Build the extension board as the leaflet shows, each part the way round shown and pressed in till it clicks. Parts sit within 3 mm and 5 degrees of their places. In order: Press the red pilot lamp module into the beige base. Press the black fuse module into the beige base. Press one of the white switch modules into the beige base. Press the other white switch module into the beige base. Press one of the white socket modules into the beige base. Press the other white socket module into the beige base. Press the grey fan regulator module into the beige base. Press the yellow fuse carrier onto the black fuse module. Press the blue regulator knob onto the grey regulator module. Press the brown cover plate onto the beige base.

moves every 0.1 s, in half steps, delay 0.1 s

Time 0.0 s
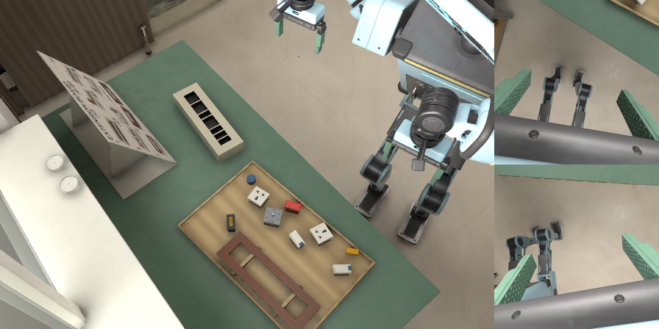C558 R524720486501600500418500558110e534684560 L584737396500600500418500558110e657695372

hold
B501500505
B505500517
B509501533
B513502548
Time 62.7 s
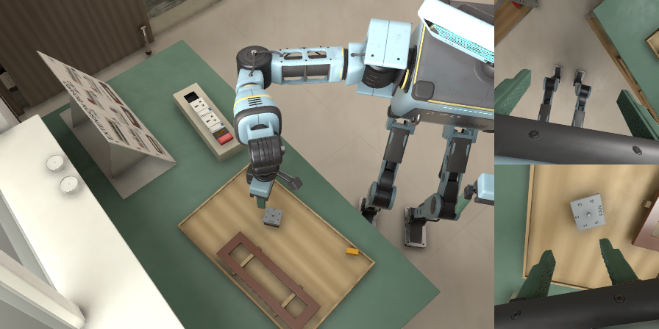C558 R502776395500600501473501404058e493732470 L621737365500600500402500522110e697695371

R520526467e503506472
R508528489500498500500e501510492
R500520498e500504502
hold
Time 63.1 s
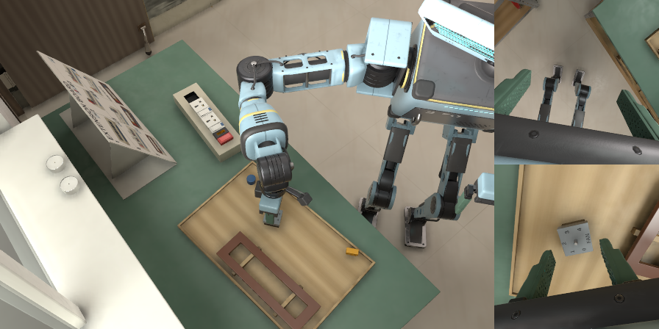C558 R505781391500600501475501403058e494734466 L621737365500600501402500522110e697694371

hold
hold
R502514502
R506532503
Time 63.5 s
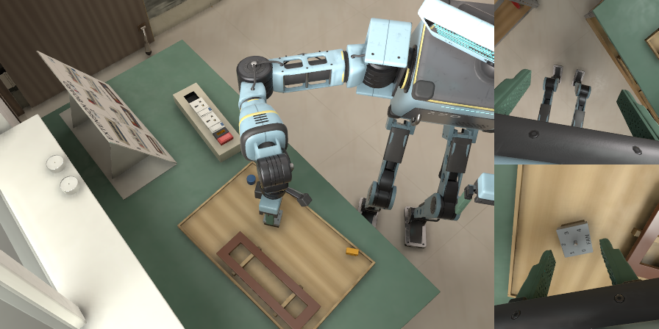C558 R505782391500600500475500403058e494734467 L621737365500600500402500522110e697694371

R504540503
R502538500
R500526500
R500512500498500500460
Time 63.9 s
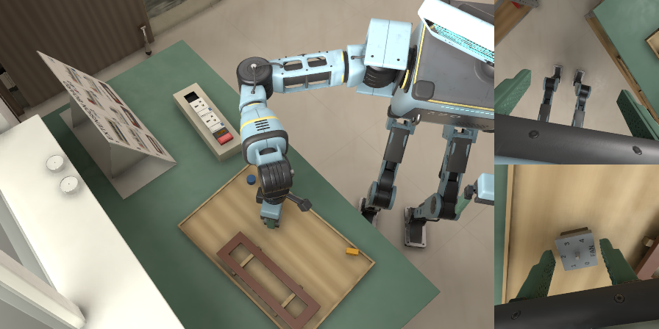C558 R506789391500600500475500403058e494735467 L621737365500600501402500522110e697695371

R500504500500500500460
R500502500500500500460
R500502500500500500490
R500498500500500500490
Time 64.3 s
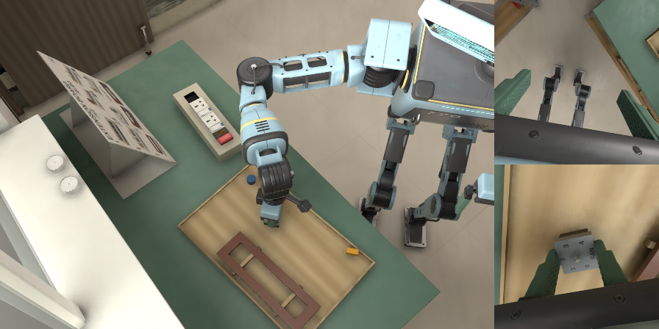C558 R506790391500600500475500403044e494736467 L621737365500600500402500522110e697695371

R500484500500500500490
R500464502500498500500
R494446511500494500500
R486436524500486500500
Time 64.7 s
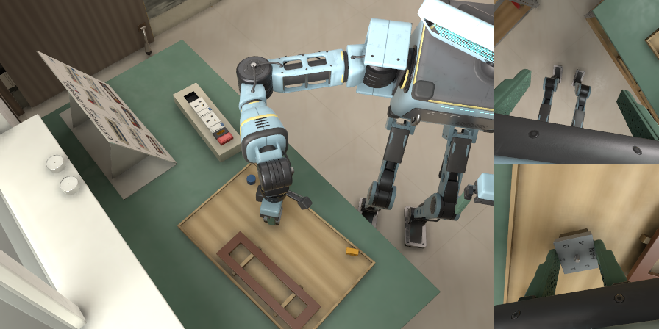C558 R505783392500600500477500403044e493734468 L621737365500600501402500522110e697695371

R469440547500472500500
R456448566500460500500
R452462579500452500500
R449472585502448500500
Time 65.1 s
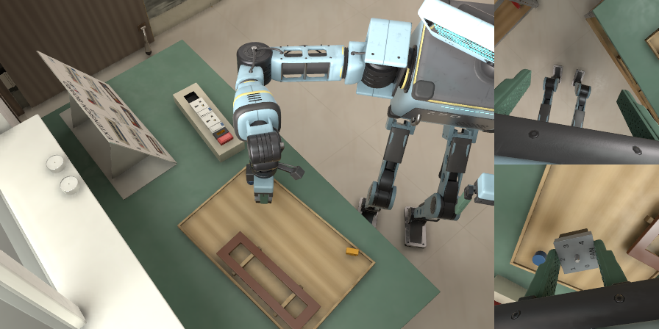C558 R497772405500600499506499400044e494730482 L621737365500600501402500522110e697695371

R447480586502444500500
R445486586502440500500
R447490586500438498500e519494576
R447492586500436500500
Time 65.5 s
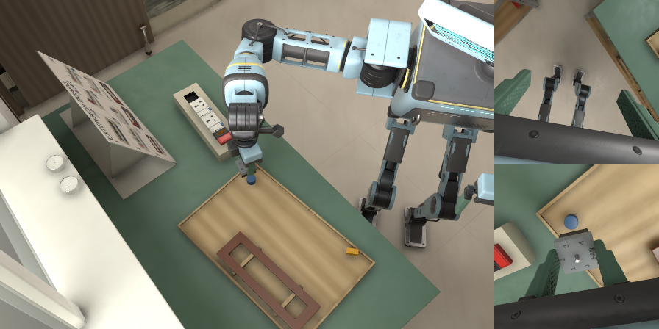C558 R484768427501600499554499416044e497727500 L621737365500600501402500522110e697695371

R447494586502434500500
R446494588502432500500
R444496588500432500500e527498555
R447498586500432500500e526502549
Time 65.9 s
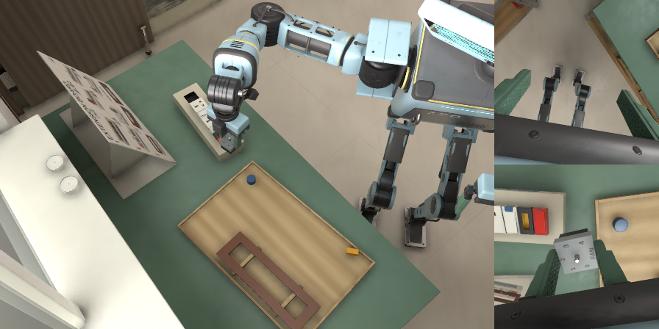C558 R473767444500600500585499448044e503726514 L621737365500600501402500522110e697695370

R447498586502434500500e525500543
R446500588502434500500e524498539
R446502588502434500500e521500532
R446502588500436500500
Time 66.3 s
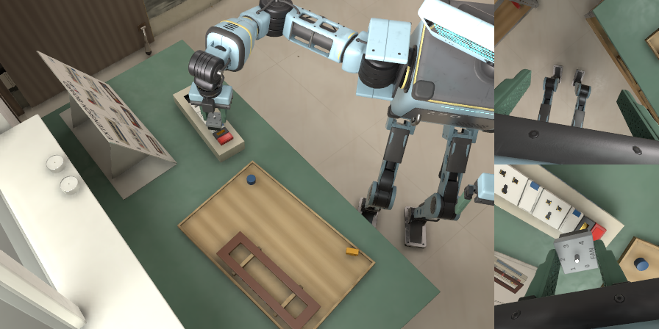C558 R461768463500600500600500496044e509726522 L621737365500600500402500522110e697694371

R447504586500440500500
R447504586502444500500
R447508586502448500500e508500510
R449514583502452500500e503506505
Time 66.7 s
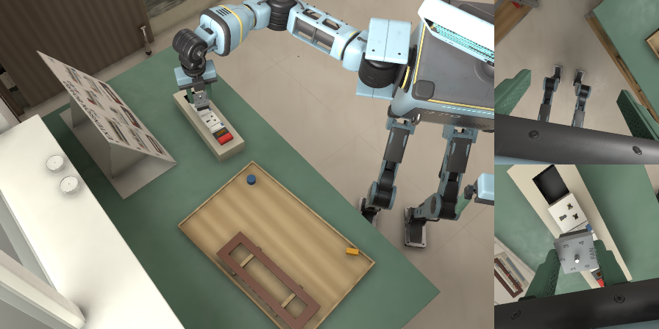C558 R449769482500600500593500538044e512725526 L621737365500600501402500522110e697695371

R457520572500462500500e502506502
R468524555500474500500e498506500
R483528529502486500500
R494528509
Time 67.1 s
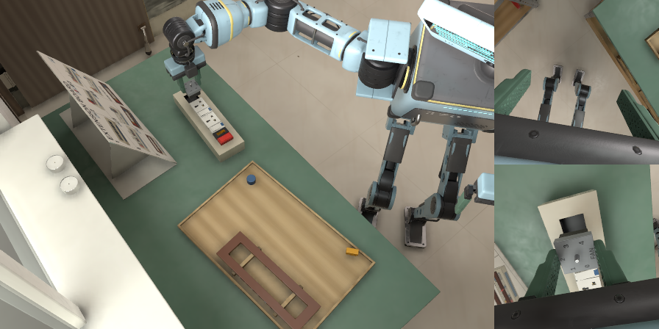C558 R442774494501600500583499556044e512727526 L621737365500600500402500522110e697695371

R498516500
hold
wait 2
R497504504
R492508509500502500500
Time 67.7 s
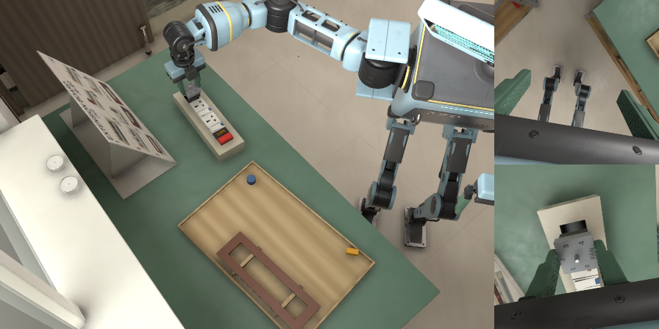C558 R442777495500600500583500556044e512727526 L621737365500600501402500522110e697695371

R495516507
R498522502
R500520500
R500518500
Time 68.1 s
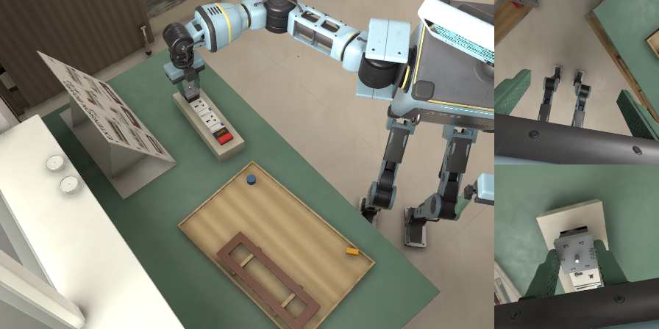C558 R441780496501600500583499556044e511728526 L621737365500600501402500522110e697695371

R500520500
R500522500
R500522500
R500522500
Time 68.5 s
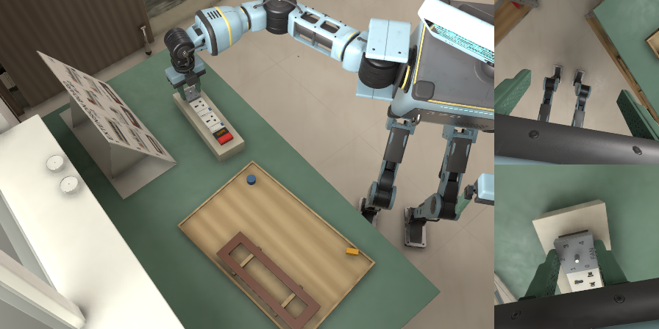C558 R441785495501600500583500556044e511729526 L621737365500600501402500522110e697695371

R500522500e504514503
R500526502
R500526502
hold
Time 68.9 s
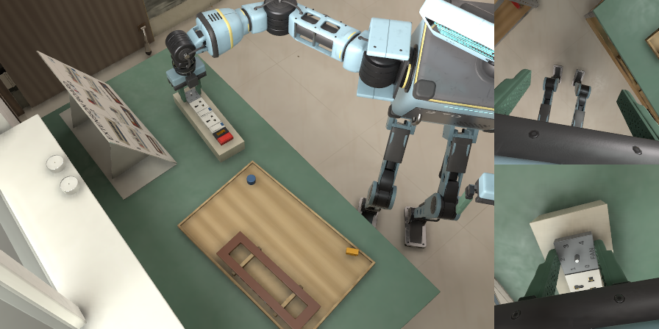C558 R441786495500600499583501555044e511730526 L621737365500600501402500522110e697694371

R500516502
R500506500
R500498500
R500492500
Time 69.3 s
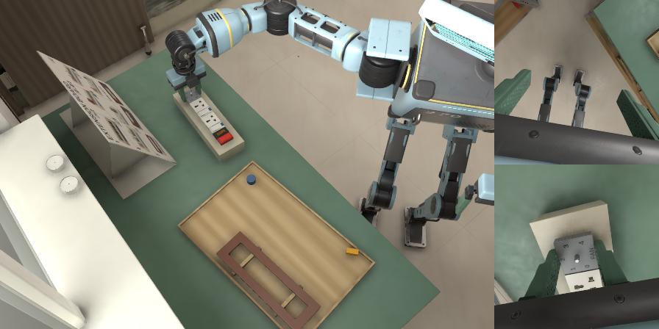C558 R441786495500600499583500555044e512730526 L621737365500600501402500522110e697694371

hold
hold
R500494500
hold
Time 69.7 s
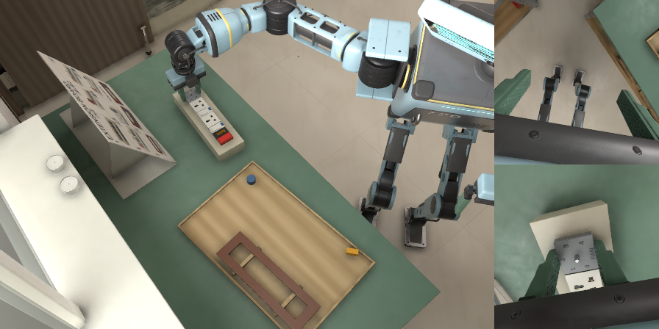C558 R441786495500600500583500556044e512729526 L621737365500600501402500522110e697694371

hold
R502502500498500500500
R502506500498500500514
hold
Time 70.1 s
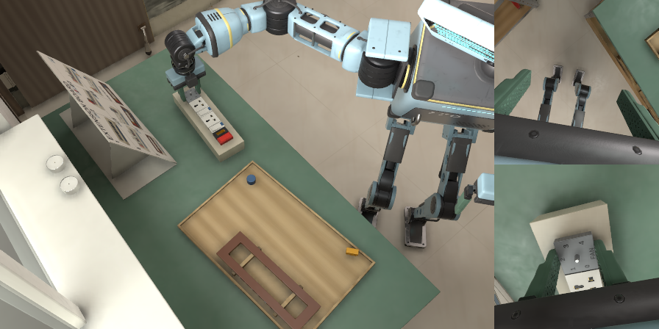C558 R441786496500600500583500555044e512730526 L621737365500600500402500522110e697694371

R500502500
hold
R500498500
R500482500
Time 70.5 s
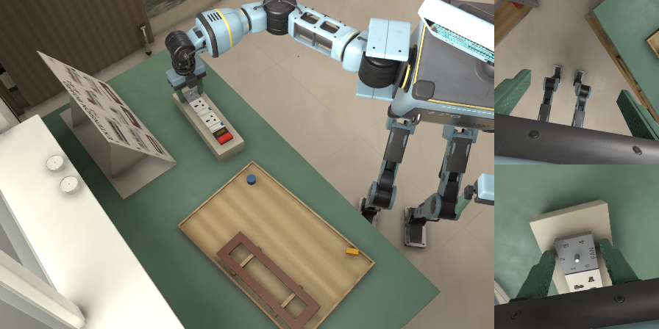C558 R441786496500600500583500556058e512730526 L621737365500600501402500522110e697694371

R505466495
R523462475500502500500
R540468454500504500488e510498512
R558476435500506500500e510500512
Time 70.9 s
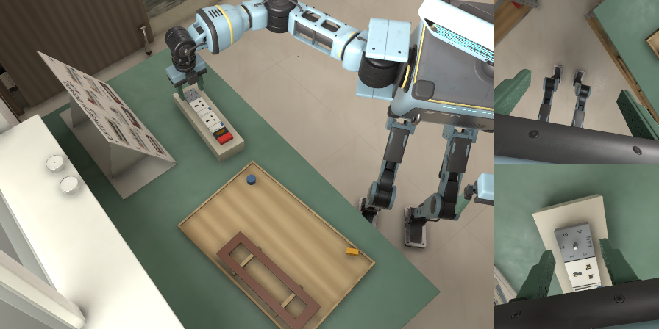C558 R444780492500600500584500555057e513728528 L621737365500600501402500522110e697695371

R566484422500510500500e508500510
R571490419500512500500e502500502
R573494415498512500500e500500500
R573496415498514498500e490500488
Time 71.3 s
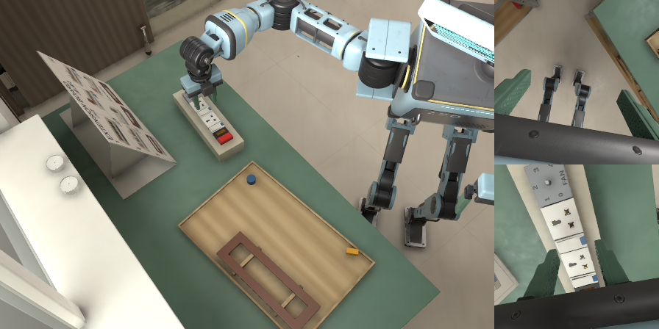C558 R459776475499600500587500548046e514728529 L621737365500600500402500522110e697695371

R571496417498516498500e487498483
R573498415498516500500e482500477
R575498416500514500500e475504467
R573498417500516500500e474502465
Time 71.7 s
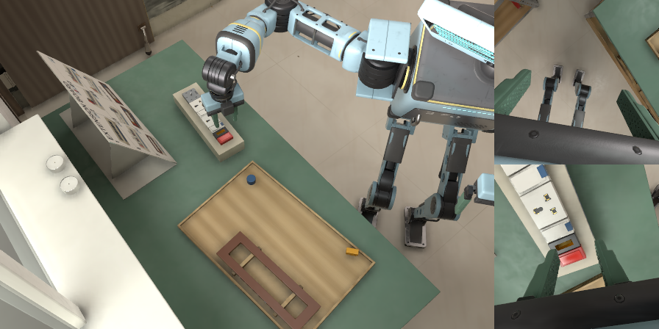C558 R475775457500600500593500538046e510728524 L621737365500600501402500522110e697694371

R573500417498516498500e469504454
R573500417498516498500
R573500417498518500500
R573500417498518500500
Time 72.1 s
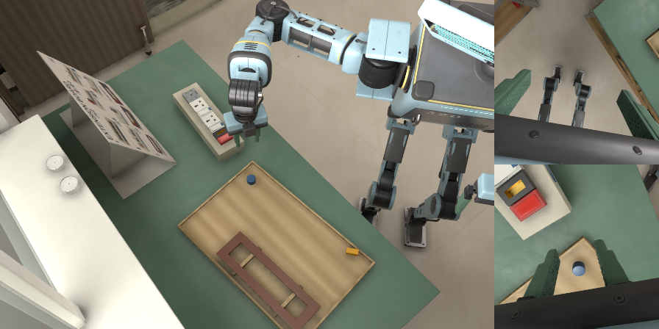C558 R491775439500600500596500526046e503728512 L621737365500600500402500522110e697695371

R573500415498518500500
R573502417500518498500
R573502417500516498500
R573502417498516500500
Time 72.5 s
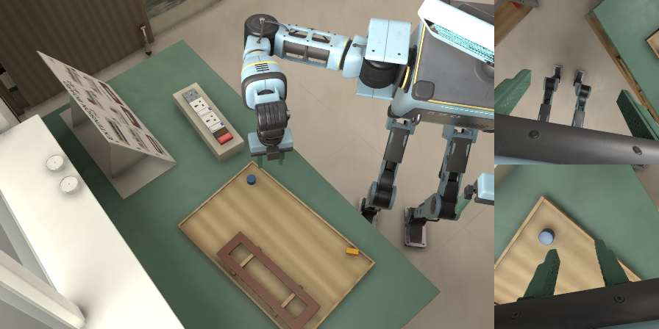C558 R508775420500600501599500513046e495729493 L621737365500600500402500522110e697695371

R573504417498518500500
R575504418500518500500
R573502419500516500500e498506392
R575504418498514500500e509502390
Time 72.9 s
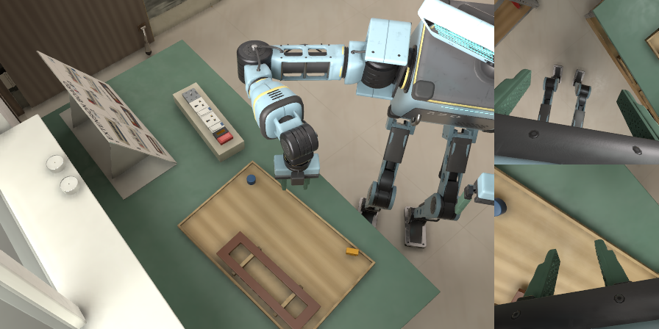C558 R524776402500600501600500500046e493731469 L621737365500600500402500522110e697695371

R575504418498514500500e517504389
R575508420500514498500e525506393
R573508417500514500500
R573512419498512500500
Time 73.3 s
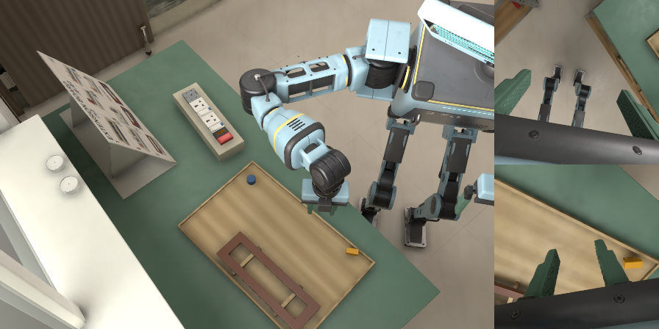C558 R540776384500600501599500489046e499732444 L621737365500600500402500522110e697694371

R572516423498510500500
R560520433500510500500
R545526449500508500500
R525528472
